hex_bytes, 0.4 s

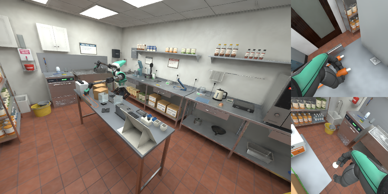R -1058 485 2384, 11 97 -19, -93 17 33, 31, tips 15 24 124, 24 70 125, 6 70 125, -10 40 66, -21 39 60. L -1008 802 1817, -4 98 17, 71 -9 69, 16, tips 15 -31 124, 24 -61 125, 6 -62 125, -10 -40 61, -21 -40 55. Base. Camera 1679, 4 38 92, 100 -9 0

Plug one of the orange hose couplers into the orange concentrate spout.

800800800800800800AC18008008008008008008008008008008008008008008008098057C7800800800FD48008008008008008008008008008027F07E07F88037EE800800800
